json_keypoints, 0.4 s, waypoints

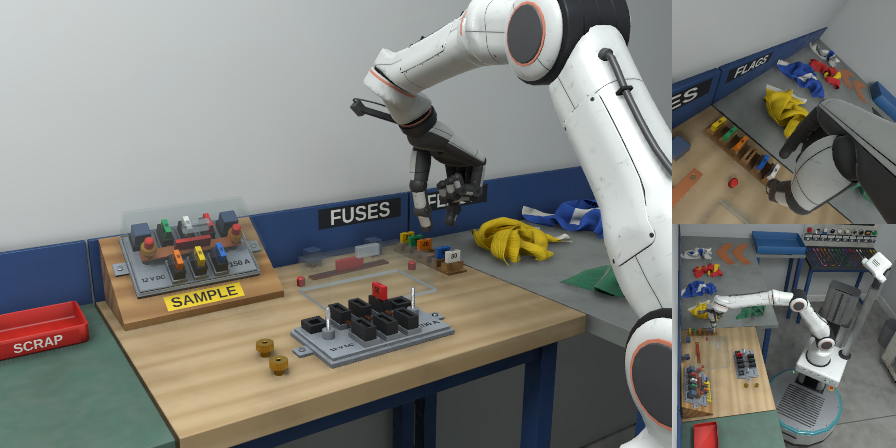R 275 -670 105, 1 1 -100, -71 -70 -1, 21, tips 21 37 176, 21 97 178, 9 62 105, -14 57 94, -31 56 85. Base. Camera 310 536 415, 12 -96 -26, -99 -12 -2
{"arm": {"points": [273.7, -670.5, 224.7, 289.6, -655.0, 104.9, 260.4, -684.0, 104.4], "thumb": [21.4, 36.8, 176.5], "index": [21.4, 96.6, 178.5], "middle": [9.1, 61.7, 105.1], "ring": [-13.9, 57.1, 93.9], "little": [-30.5, 55.5, 84.5]}, "base": [0.0, 0.0, 0.000]}

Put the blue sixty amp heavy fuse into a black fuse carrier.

{"arm": {"points": [264.4, -697.6, 182.2, 281.0, -685.7, 62.2, 247.8, -709.2, 62.2], "thumb": [21.6, 36.1, 176.4], "index": [21.5, 96.8, 178.4], "middle": [8.9, 61.3, 104.5], "ring": [-13.9, 57.1, 94.1], "little": [-30.0, 55.7, 83.2]}, "base": [0.0, -0.1, 0.000]}
